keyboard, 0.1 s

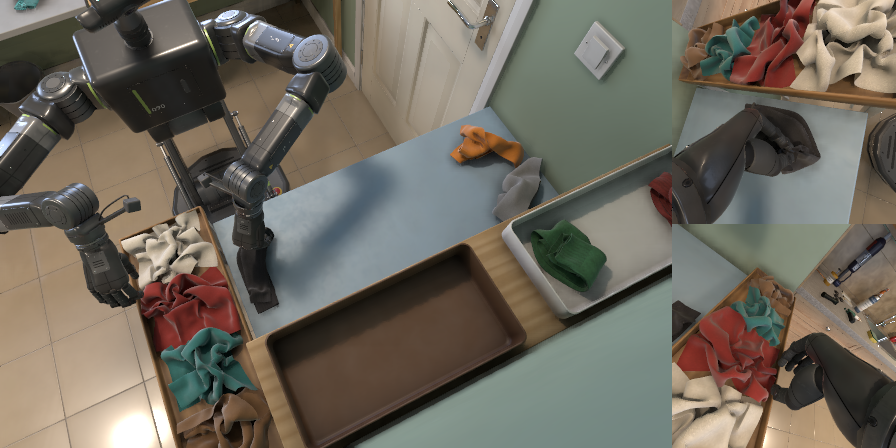R -466 881 240, 2 100 -3, 32 -4 -95, 30, tips 15 24 124, 21 69 125, 4 69 125, -12 70 122, -28 72 110. L -235 977 397, 10 94 31, 30 -33 90, 0, tips 15 -38 125, 21 -52 126, 2 -46 125, -13 -47 122, -28 -49 109. Base. Camera 1043, -3 92 40, 100 3 0

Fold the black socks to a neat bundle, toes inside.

L> a2 f3 s6 i2 q1 l1
